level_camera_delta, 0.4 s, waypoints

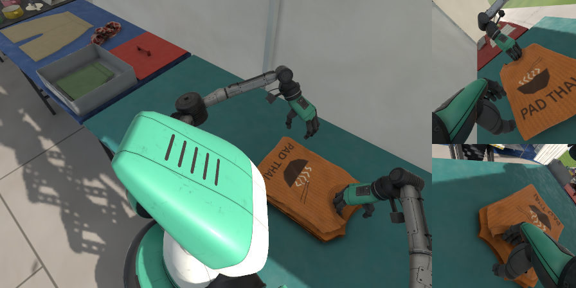R 411 840 379, 20 98 -7, -92 21 34, 58, tips 15 11 124, 21 84 125, 4 83 125, -13 85 121, -28 86 109. L 268 739 659, 0 100 0, -76 0 65, 57, tips 15 -10 125, 21 -82 126, 4 -83 126, -12 -83 122, -27 -86 109. Base. Camera 902, -4 77 63, 100 5 0

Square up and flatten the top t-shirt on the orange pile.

R506501496500500500499t500500500i500498500m500499500r500499500l500500500 L500500500500500500501t500500500i500500500m500500500r500501500l500500500 B500500500
